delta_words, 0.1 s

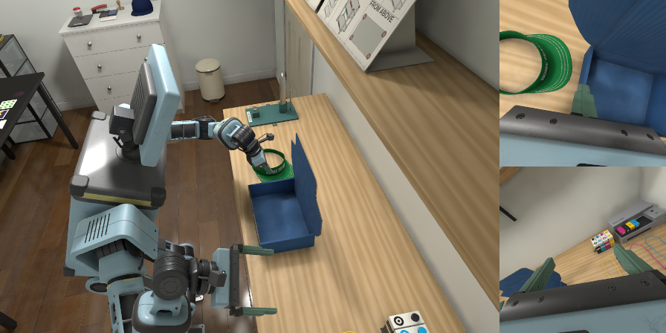R -21 671 328, 92 39 9, -1 26 -97, 110. L -9 980 962, 42 90 -3, 15 -10 -98, 0. Base. Camera 1116, -6 70 71, 100 9 0

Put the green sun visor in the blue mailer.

R right 0 L right 1 down 1 away 3 ccw 1 open 40
